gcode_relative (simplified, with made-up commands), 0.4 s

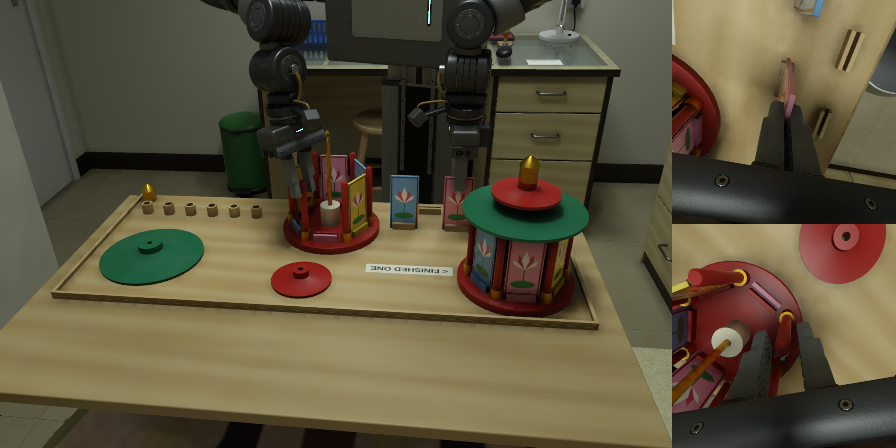R 622 -5 126, 6 18 -98, 94 -34 0, 24. L 468 242 107, 0 0 -100, -96 -28 0, 3. Base. Camera 1472 455 595, -79 -37 -49, -40 91 -4

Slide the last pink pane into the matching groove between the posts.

T1 G91 G1 X5.8 Y-11.3 Z45.0 A0.3 B-0.1 C-1.9 S23.6
T2 G91 G1 X12.3 Y-10.8 Z49.5 A0.0 B0.0 C0.0 S0.0
